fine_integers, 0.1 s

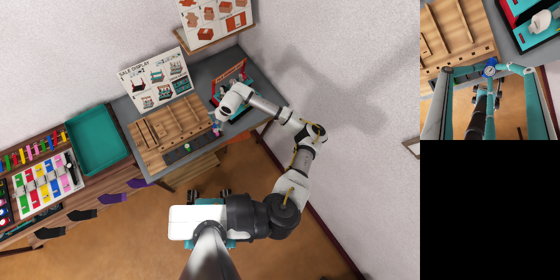R 526 -53 166, 18 16 -97, -35 -91 -21, 29, tips 0 -21 198, 18 11 199, -18 11 199. Base. Camera 36 -7 1155, 36 0 -93, -2 -100 0
52630,-5266,16626,-28896,5482,-2185,2940,0,-2133,19846,1824,1060,19854,-1788,1077,19861,0,0,0

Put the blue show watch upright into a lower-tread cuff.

55088,-9745,18468,-26370,10542,-2187,1472,0,-1227,19549,703,349,19435,-721,350,19475,-11,11,-3
